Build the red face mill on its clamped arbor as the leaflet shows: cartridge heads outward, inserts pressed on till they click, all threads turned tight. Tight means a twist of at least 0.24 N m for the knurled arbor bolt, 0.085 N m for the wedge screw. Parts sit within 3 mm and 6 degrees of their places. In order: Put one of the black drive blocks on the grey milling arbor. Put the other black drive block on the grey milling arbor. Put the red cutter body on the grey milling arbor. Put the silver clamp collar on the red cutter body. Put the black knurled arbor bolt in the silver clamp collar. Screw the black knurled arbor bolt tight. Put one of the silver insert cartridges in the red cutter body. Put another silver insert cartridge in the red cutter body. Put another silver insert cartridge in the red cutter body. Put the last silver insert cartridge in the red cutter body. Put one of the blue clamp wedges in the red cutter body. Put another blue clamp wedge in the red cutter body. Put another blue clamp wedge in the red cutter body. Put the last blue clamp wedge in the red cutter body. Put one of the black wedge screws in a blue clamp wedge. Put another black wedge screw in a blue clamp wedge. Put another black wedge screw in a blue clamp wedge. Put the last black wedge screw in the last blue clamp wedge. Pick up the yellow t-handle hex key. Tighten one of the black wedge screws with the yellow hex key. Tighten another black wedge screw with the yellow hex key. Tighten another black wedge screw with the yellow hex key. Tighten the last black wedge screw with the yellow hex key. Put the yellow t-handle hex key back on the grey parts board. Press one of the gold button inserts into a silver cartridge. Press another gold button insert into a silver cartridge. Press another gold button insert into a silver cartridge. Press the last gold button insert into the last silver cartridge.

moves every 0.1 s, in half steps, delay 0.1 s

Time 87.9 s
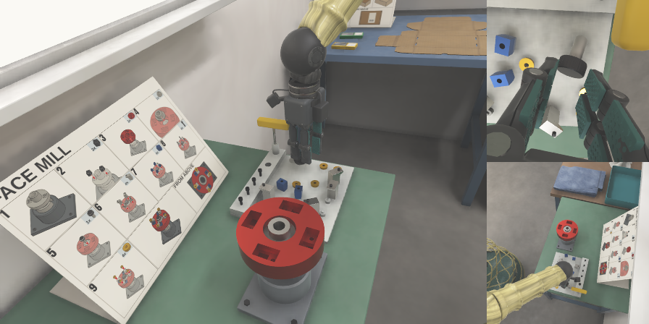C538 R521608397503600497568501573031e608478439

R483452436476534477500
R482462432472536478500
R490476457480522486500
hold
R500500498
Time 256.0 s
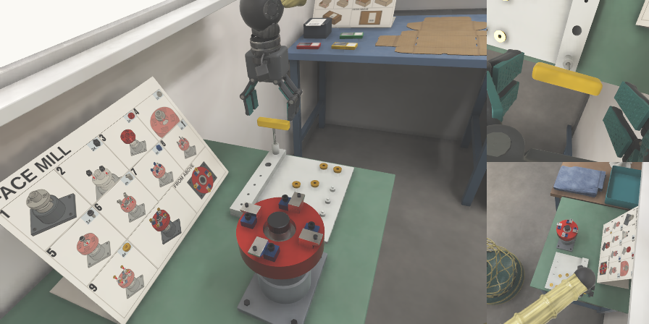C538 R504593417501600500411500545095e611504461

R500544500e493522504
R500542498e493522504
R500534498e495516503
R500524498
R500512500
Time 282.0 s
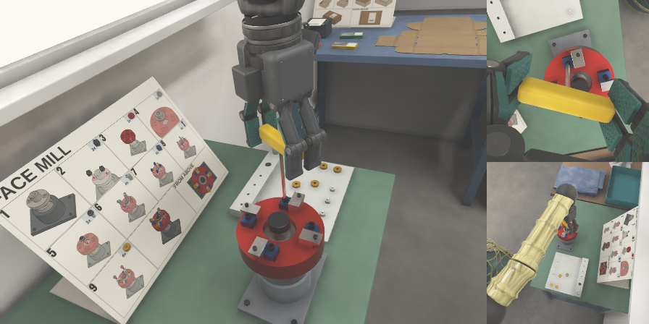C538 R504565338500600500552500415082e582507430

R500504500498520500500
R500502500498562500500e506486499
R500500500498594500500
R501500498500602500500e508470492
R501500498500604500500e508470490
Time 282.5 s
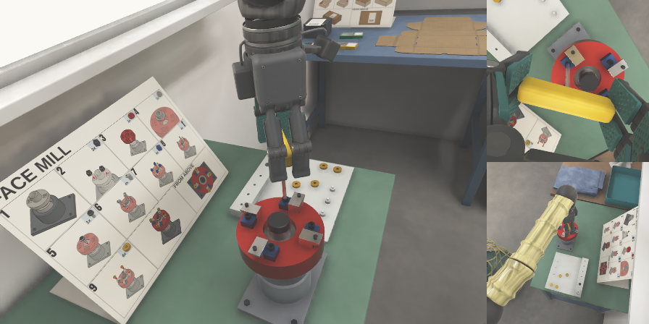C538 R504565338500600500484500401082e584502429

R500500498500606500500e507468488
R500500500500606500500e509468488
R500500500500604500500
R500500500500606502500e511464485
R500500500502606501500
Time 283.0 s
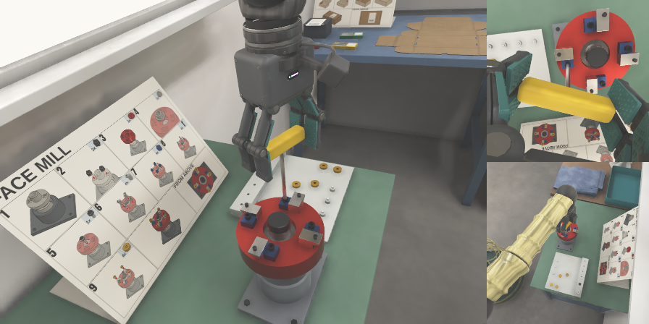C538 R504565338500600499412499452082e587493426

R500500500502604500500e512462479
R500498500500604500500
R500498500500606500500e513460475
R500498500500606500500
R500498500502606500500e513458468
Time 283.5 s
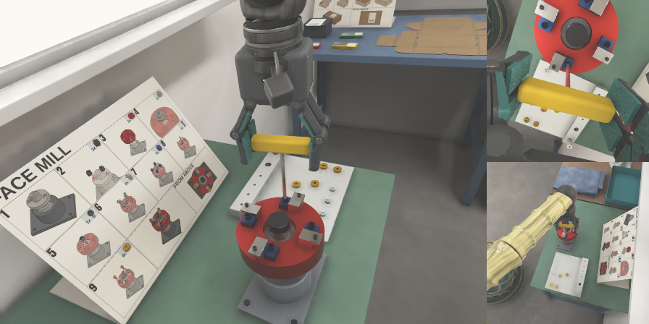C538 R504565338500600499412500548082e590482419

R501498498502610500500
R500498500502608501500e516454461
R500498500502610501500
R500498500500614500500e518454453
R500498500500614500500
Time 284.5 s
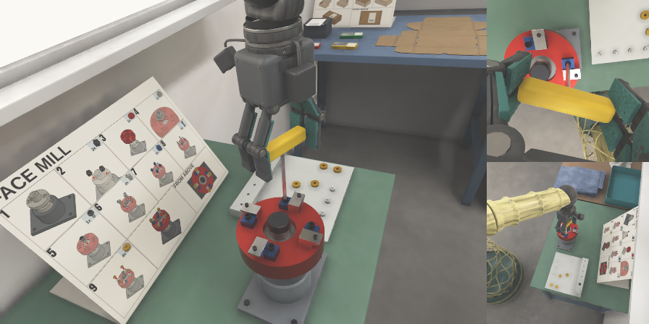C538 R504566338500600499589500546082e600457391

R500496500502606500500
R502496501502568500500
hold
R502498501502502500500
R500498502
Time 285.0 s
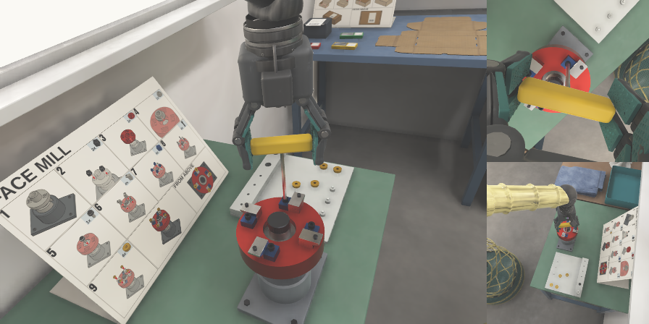C538 R504566338500600499600500496082e603453381

hold
R500490500502492500500
R502484500502478500500
R502488500500440500500e492514547
R500496498500406500500e482532574
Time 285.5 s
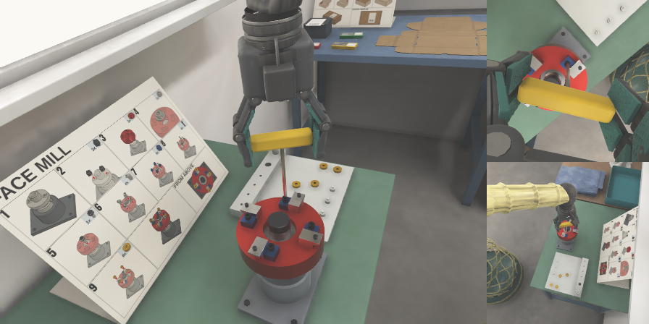C538 R505563338500600500598500518082e603454385

R499502502500390498500
R498502500500386498500
R500500498500386500500e478544567
R501500498500388500500
R500502500500386500500e479548558
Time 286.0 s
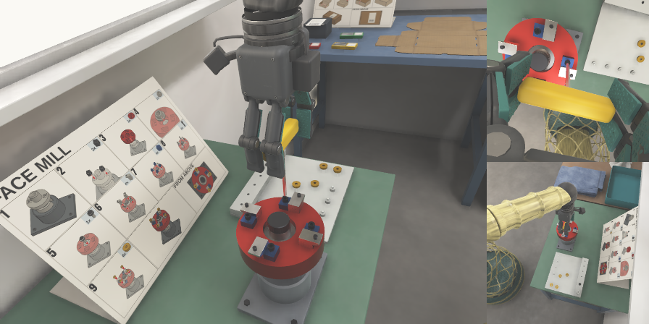C538 R504564338500600500520500598082e597465404

R500500500500386500500
R500500498500388498500e480548548
R501500498500390498500
R500502498500392500500e482546537
R500500500500392500500
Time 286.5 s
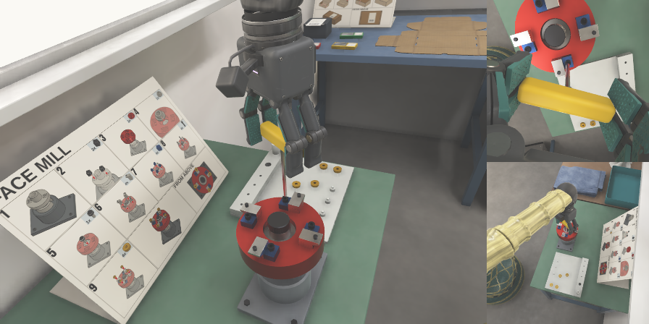C538 R504563338500600500431500573082e592478416

R502502500500392500500e485546532
R501500498500392500500
R501500498502394500500e485544524
R502500500502396500500
R500502500500396498500e487540522
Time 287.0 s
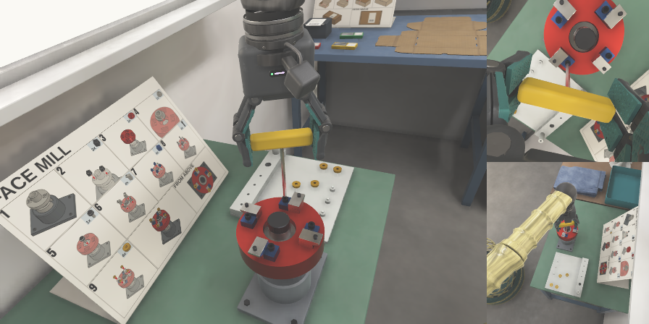C538 R505564338500600501402500480082e588489424

R500500500500396498500
R500502500500396500500e488538517
R501500498500396500500
R500500500500396500500e491534512
R500500500500398500500e491536512
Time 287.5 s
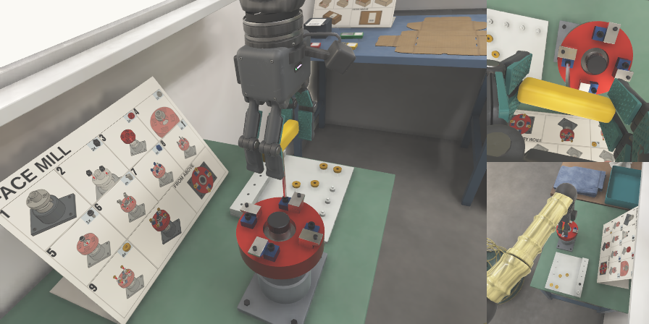C538 R505564338500600500464500407082e585499428

R500500500500398500500
R502500500500398500500e490532509
R501500498500398500500
R500502500502428500500e493522504
R500500500502472500500
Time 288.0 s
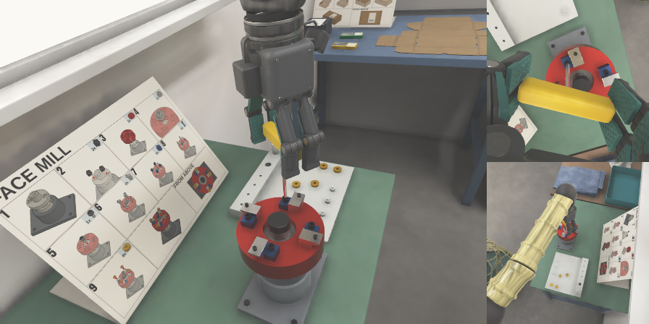C538 R504564338500600500551500414082e583507431

hold
R500498498500500500500
hold
hold
hold
hold
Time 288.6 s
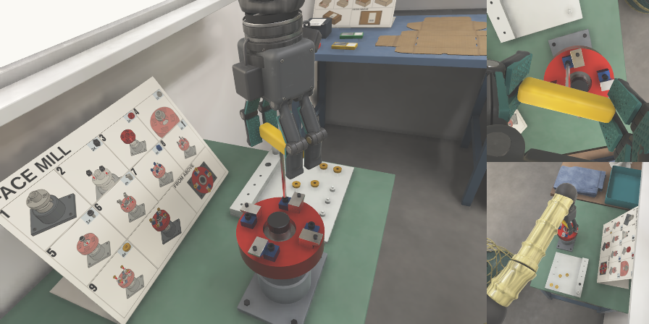C538 R504564338500600500552500414082e582507430

R500502500
R500506500
R500508498
R500506498
R500504500500532500500
R500500500498574500500e506482499
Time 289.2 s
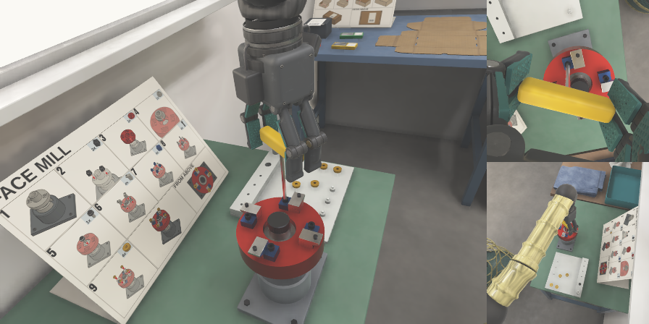C538 R504565338500600500549500413082e582507430

R500500500500598500500
R502500500500604500500e508472492
R501500498500606502500
R501500498500606502500e509466488
R500500500500604500500e507470488
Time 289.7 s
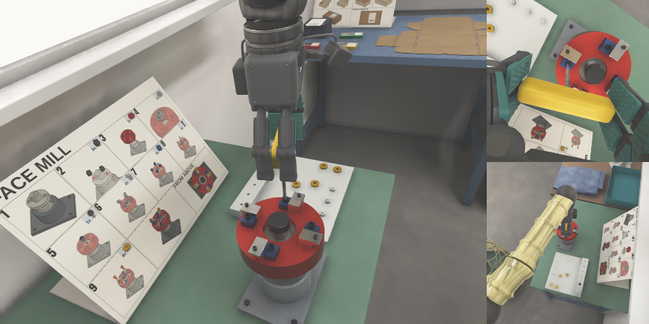C538 R505566338499600500449499414082e585499428

R500500500500604500500
R500500500500604500500e509466484
R500500500502604500500
R500500500502604500500e510464479
R500500500502604500500
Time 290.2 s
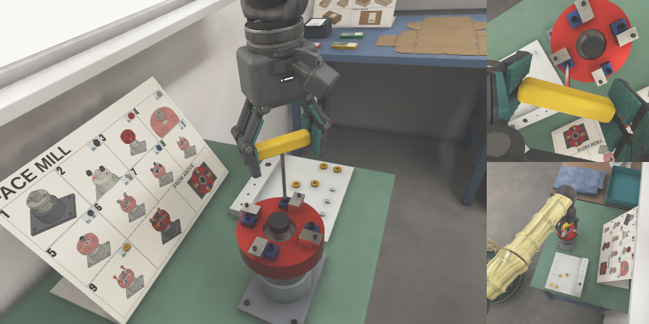C538 R504566338500600500401500485082e588489424

R500498500500606500500e513460475
R500498500500608500500
R500498500500610500500e515456468
R500498500502610500500e515458466
R500498500502610500500
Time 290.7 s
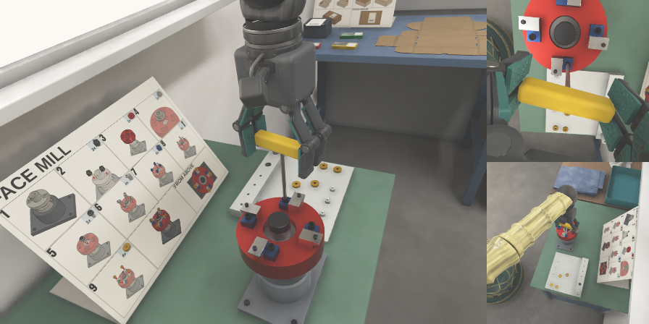C538 R504566338500600500446500584082e592478416

R500498500502610500500e517452459
R500498500502610501500
R500498500502610500500e517454451
R500498500502610500500
R502498500502610501500e519454442
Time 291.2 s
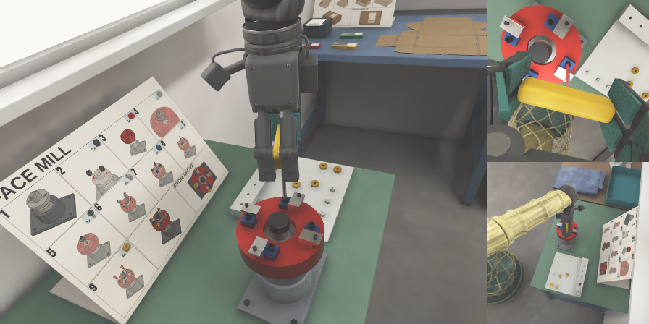C538 R504566338500600499536500593082e596465403

R502498500502600501500
R500498500502558500500
R500498500502520500500
hold
hold
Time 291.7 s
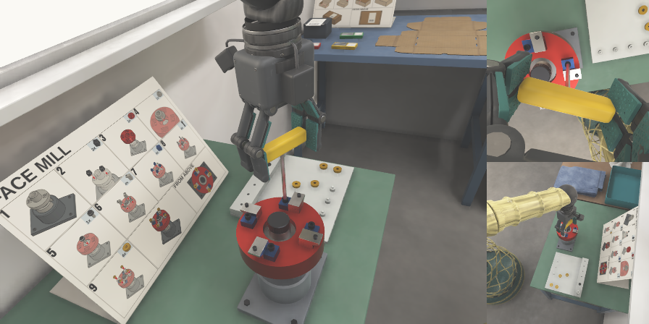C538 R504566338500600500581500559082e599460396

R500498502502488500500
R500496500502476500500
R500492502502480500500
R500488500500488500500
R498478499500476500500e500508518
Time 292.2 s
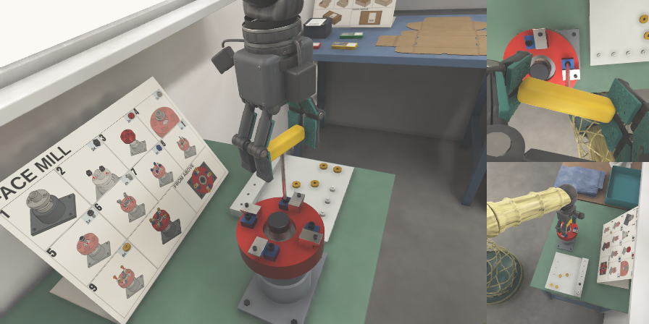C538 R504565338500600500573500568082e599461398

R495470495500454500500e496516528
R490478494500426500500e485528534
R488490494500404500500e476540538
R488500493502394500500e472548539
R488500493502392500500e473550535
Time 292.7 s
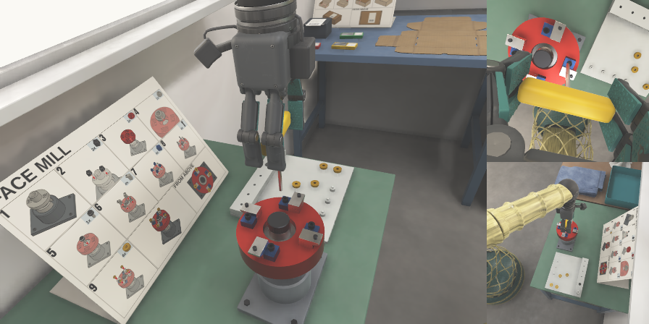C538 R502560337500600501507499600082e594469407

R488498491500394498500e474548531
R488498491500394498500e475548526
R488500493500394500500e477546524
R488502493500392500500e476546522
R488500493500394500500e477542516
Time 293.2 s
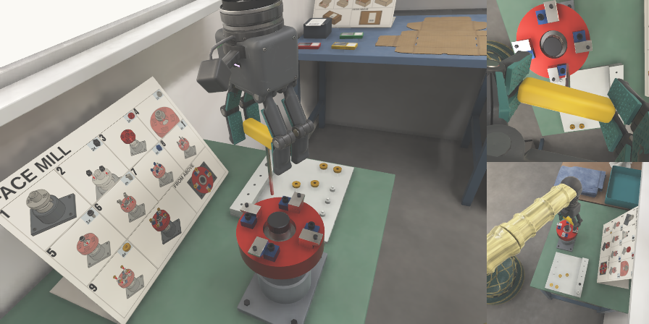C538 R499560335500600501425500566082e587482414

R488500491500394500500e478542513
R488498491500394500500e480542511
R488498493500398500500e481538508
R488500493500400500500e481536505
R488498493500398500500e482534502
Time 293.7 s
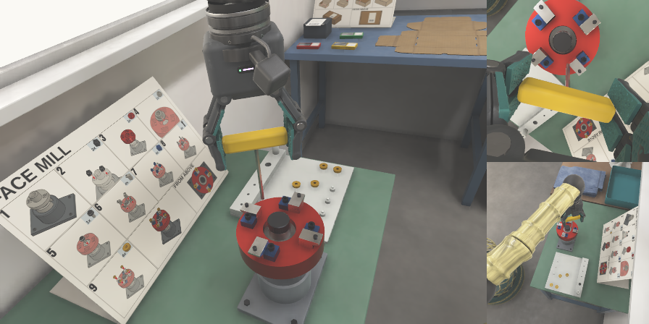C538 R495559333500600500404500472082e582493417

R490500492502398500500e482536502
R490500492502400500500e484534500
R488498493500400500500e485530499
R488498491500400498500e485530497
R490508494500420500500e487526499
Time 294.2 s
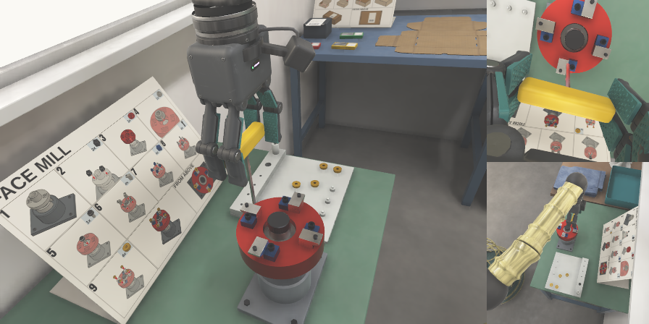C538 R492559331500600500477500403082e577502416

R495520495500446500500e490524500
R498516499500470500500
hold
hold
R502500500500500500500
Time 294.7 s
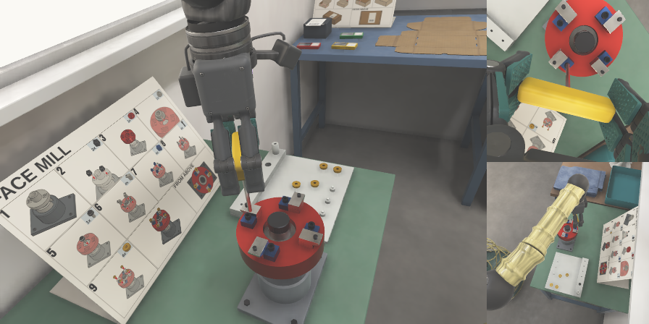C538 R491562330500600500504500400082e575506416

R500500500
hold
hold
hold
R498500499
R494504499
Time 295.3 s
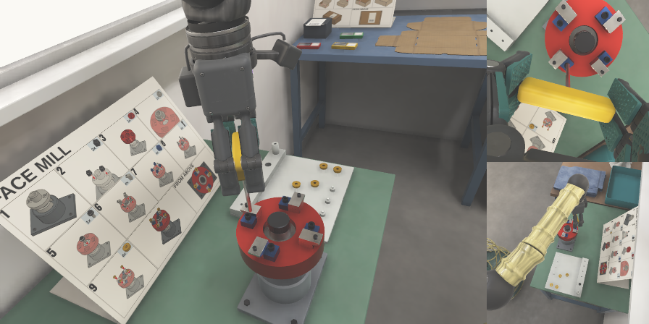C538 R490562330500600500504500400082e575506416

R491506498500502500500
R495506497
R500504498
R502502500
R500502500
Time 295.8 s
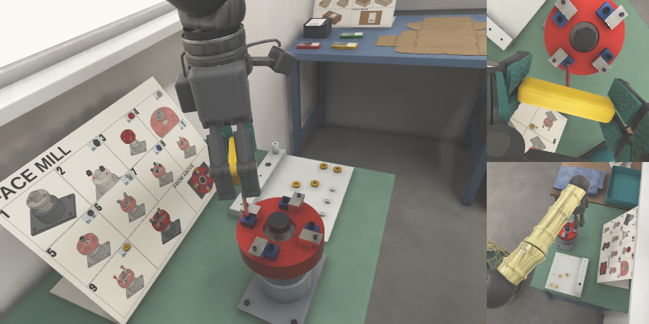C538 R489564330500600500503500400082e575507415

R500504500
R500506500500504500500
R500504500500540502500
R500500500500582502500e505482495
R500498500500600500500
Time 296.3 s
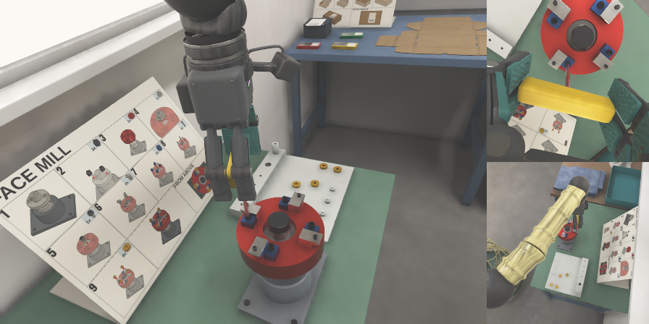C538 R489565330500600500472500404082e575505415

R500498500500604500500e508472490
R500498500500604502500
R502498500502604501500e507470486
R500498500502604500500
R500498500500606500500e509468484
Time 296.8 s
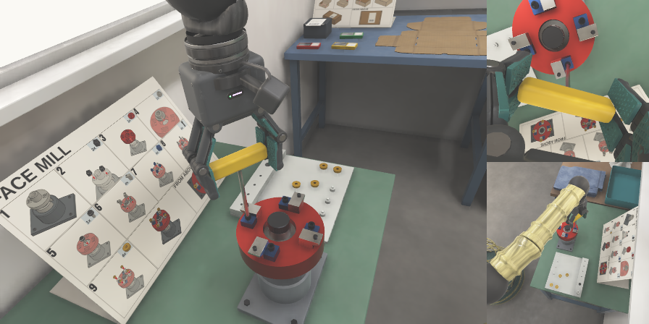C538 R489565330500600500404500471082e578497412

R500498500500604500500
R502498500502604500500e510466479
R500498500502604500500
R500498500502606500500e511466477
R502498500500608500500
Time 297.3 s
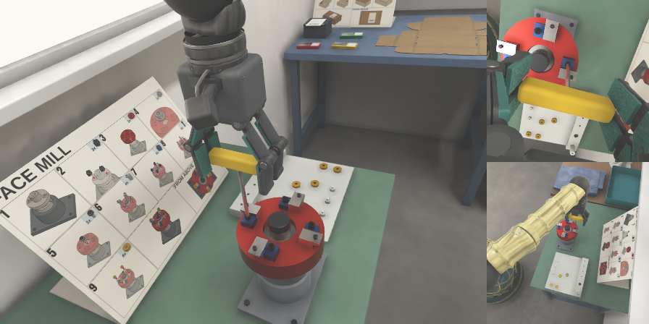C538 R489565330500600500425500566082e581488407

R502498500500608500500e514462472
R500498500502610500500
R500498498502610500500e512464464
R500498500502608500500
R500498500500610500500e515460460
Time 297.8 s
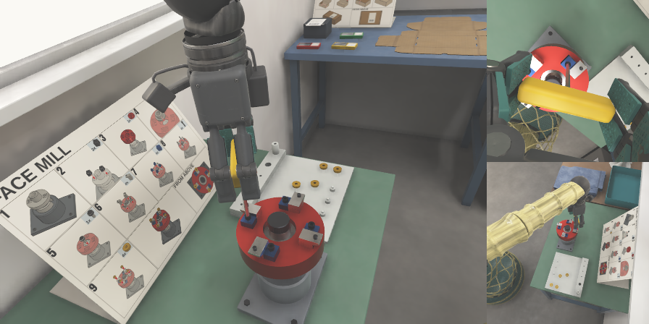C538 R489565330500600500519500598082e584477398

R502498500500612502500
R502498500502616501500e519460450
R500498500502616500500
R500496500500614500500e517464443
R500496500500612500500
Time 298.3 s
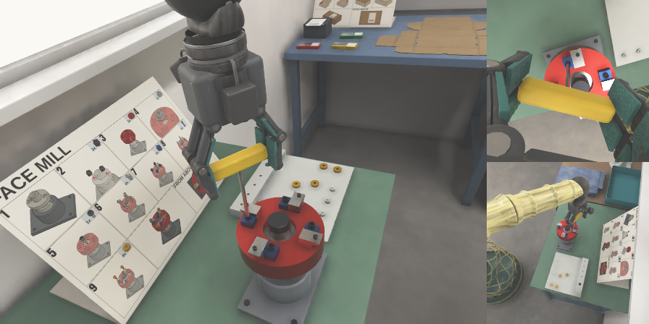C538 R489565330500600499596500529082e589467385

R502496500502614501500e518466436
R502496500502614501500
R500496500502584500500
R500496500502536500500
hold
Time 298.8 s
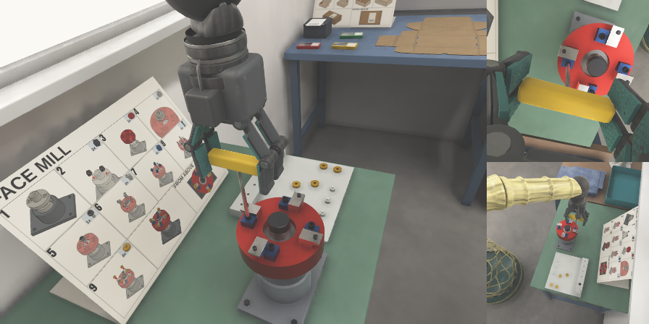C538 R489565330500600500586500450082e593461371

hold
R502488501500492500500
R500482502500478500500
R500488500500442500500e493512539
R500498500502404500500e483526559
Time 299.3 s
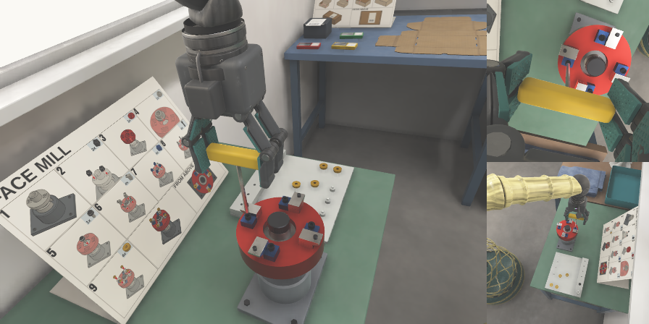C538 R490562330500600500595500470082e593462375

R500502502500388500500
R500502500500386498500e481534562
R501500498500388500500
R500502498500388500500e480538554
R500502498500386500500
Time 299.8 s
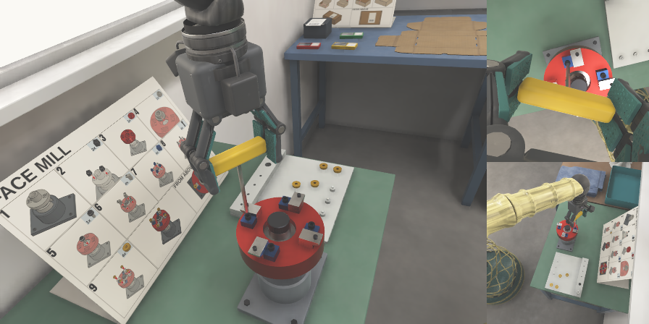C538 R489563330500600500572500570082e588470391

R500500500500386500500e480542548
R500500498500390500500
R500500500502392500500e482540537
R502500500501390498500
R501502498500392498500e484540530
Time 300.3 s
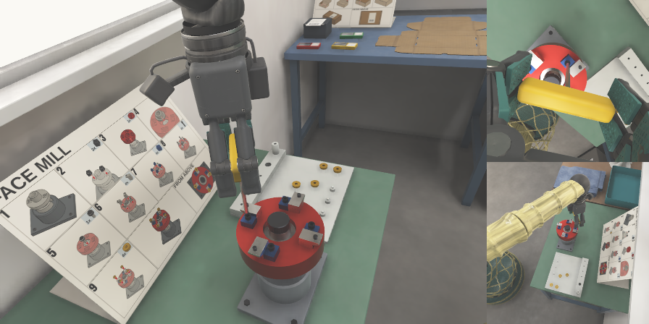C538 R489563330500600500473500596082e583481402

R500502498500392500500
R500500500500392500500e487538525
R501500498500392500500
R502500500500394500500e487536522
R502500500500396500500
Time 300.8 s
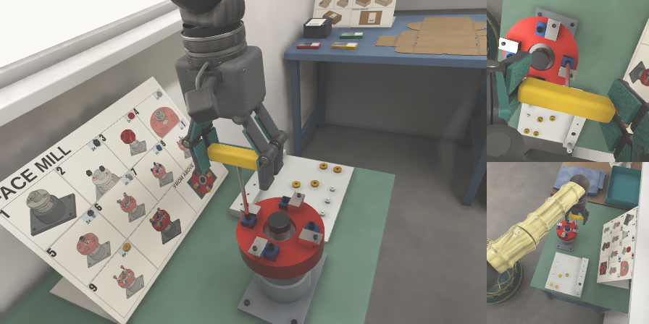C538 R489563330500600500404500527082e580491409

R500500500500398500500e488534517
R500500498500396500500
R500500498500396500500e489534513
R502500500500398500500
R502502500500396500500e491530512
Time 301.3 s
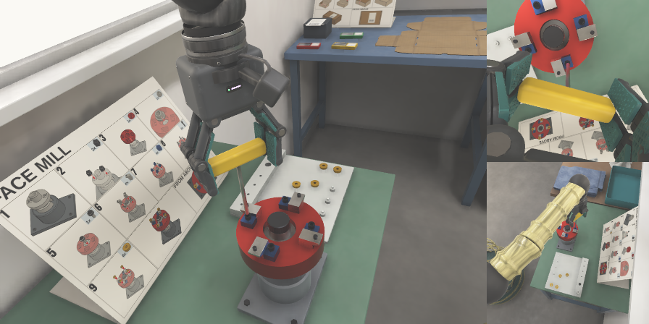C538 R490563330500600500424500434082e577500413

R500500500502396500500
R500500500502398500500e492530508
R501500498500398500500
R500500500500428500500
hold
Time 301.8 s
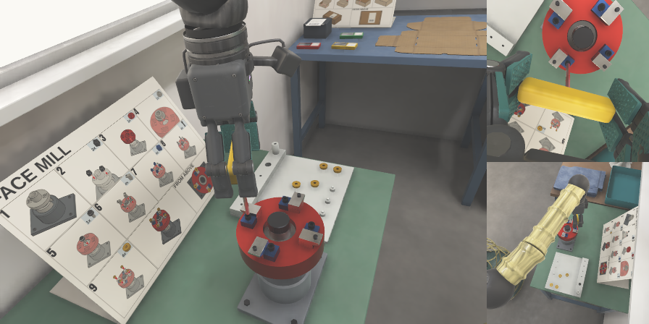C538 R489563330500600500506500400082e575506416

R501498498500494500500
hold
hold
hold
R498500500
hold
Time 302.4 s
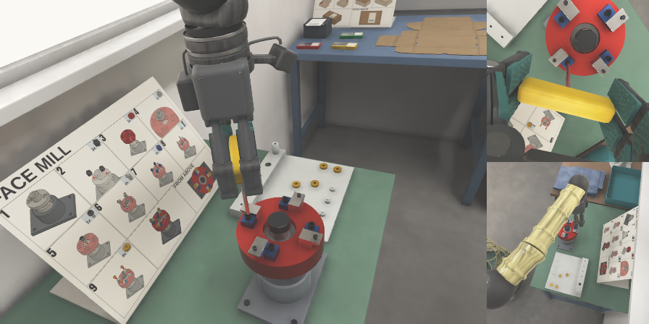C538 R490563330500600500507500400082e575506416

R498502499
R500506498e496510501
R502508500
R500506500
R500504500500532500500
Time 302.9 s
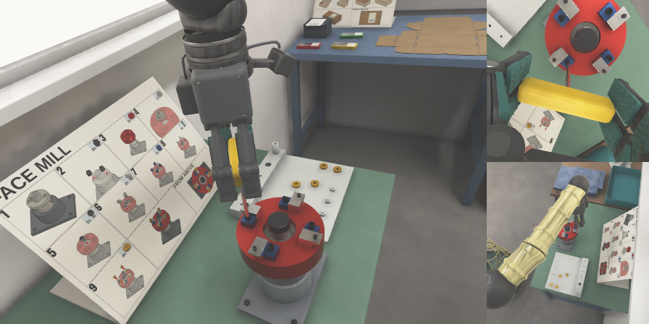C538 R489564330500600500507500400082e575508416

R500502500500576500500e505484497
R500500500500598500500
R502498500500604500500e508472492
R502498500500604502500
R502498500502606500500e507470488
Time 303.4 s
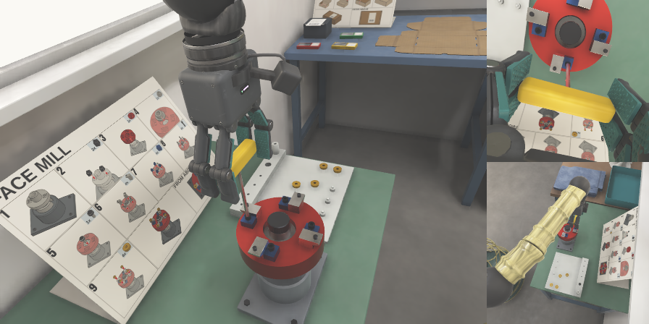C538 R489565330500600499435499424082e577501414

R502498500500606500500
R502498500500604500500e509470486
R500498500500604500500
R500498500500604498500e508470480
R500498500500604500500
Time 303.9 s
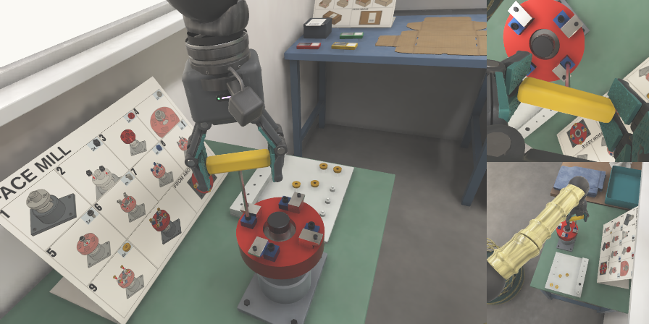C538 R489565330500600499403500524082e579493410

R501498498502604500500e509466477
R501498498502606500500
R500498500500606500500e513464475
R500498500500608500500
R500498500500610500500e513464468
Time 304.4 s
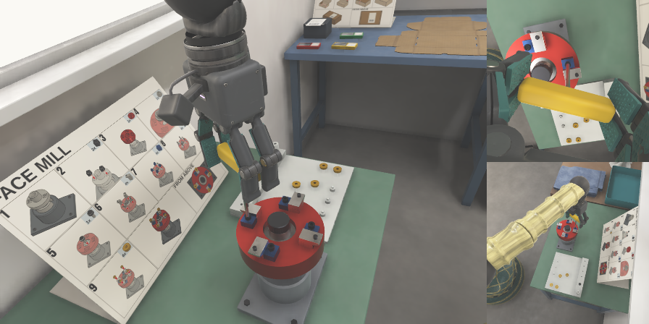C538 R489565330500600499469501595082e582483403

R500498500500610500500
R500498500500610500500e514460464
R500498500502610501500e515462460
R500498500502610501500
R500498500502612500500e519460448
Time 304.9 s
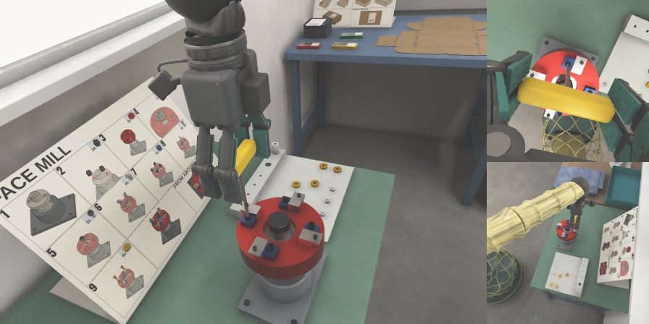C538 R489565330500600500559500581082e587473393

R500496500500614500500
R502496500502616501500e519462442
R502496500502616501500
R502496500500614500500
R500496500500600500500e517474439
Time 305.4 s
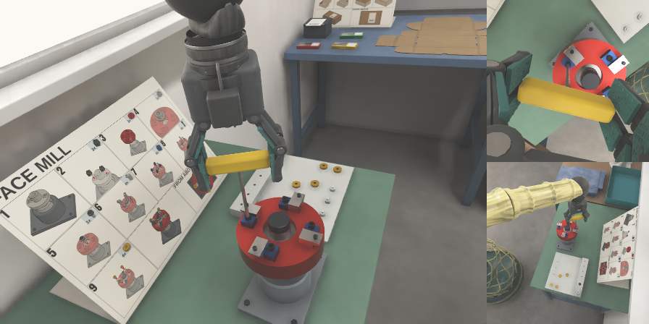C538 R489565330500600499596500474082e592463377

R502496500502558500500
hold
hold
R500488502500492500500
R500482502502478500500
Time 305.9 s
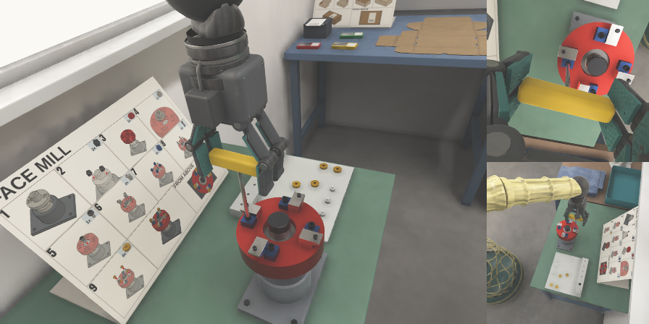C538 R489565330500600500587500451082e593461373

R502486500502442500500e492512535
R501498498500404500500e483526559
R498504500500388498500
R499502502500386498500e479536560
R500500498500388500500e479538560
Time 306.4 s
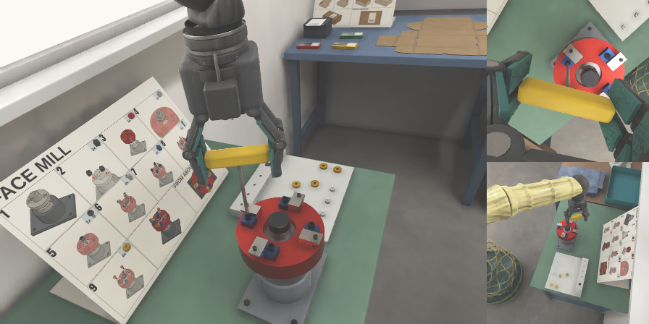C538 R489563330500600500594500534082e589467386

R501500498500388500500
R500502500500386500500e481540550
R500502500502386500500
R500500500502390500500e483540541
R501500496500390500500
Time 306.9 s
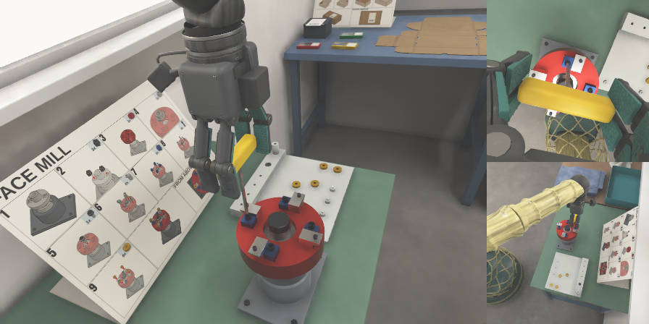C538 R489563330500600500525500597082e585478399

R501500498500390498500e485540534
R502502500500390498500
R500500500500392500500e486538528
R500500498500392500500
R501502498502394500500e487538522
